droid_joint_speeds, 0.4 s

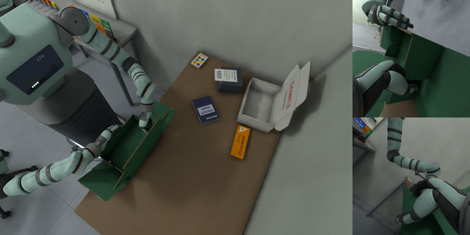R joints 39 42 -37 109 111 -53 -37, 433 -17 820, 3 54 -84, 5 84 54, 64, tips 13 1 105, 18 78 105, 4 79 105. L joints 42 23 -16 100 79 -96 -30, 550 93 800, 40 4 -91, -3 100 4, 0, tips 10 -33 104, 17 -42 105, 1 -42 104. Torso joints 178. Base. Camera 806 -107 1574, -22 37 -90, 85 53 1

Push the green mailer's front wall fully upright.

[0.03, -0.02, 0.01, -0.06, 0.04, -0.02, -0.02, 0.21, 0.000, 0.000, 0.000, 0.000, 0.000, 0.000, 0.000, -0.002, 0.001, -0.25, -0.06, -0.07, 0.31, -0.67, 0.37, -0.23, 1.00, 0.000, 0.000, 0.000, 0.000, 0.000, 0.000, 0.000, 0.000, 0.000, 0.000, 0.000, 0.000, 0.000]
